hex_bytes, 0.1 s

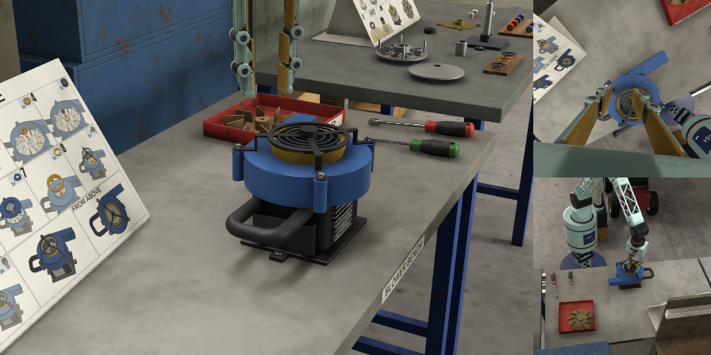R 2 351 1182, 1 100 0, 92 -1 39, 50. Base. Camera 603, 0 40 92, 100 0 0

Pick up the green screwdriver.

85090B8478098087A1AC6800800800
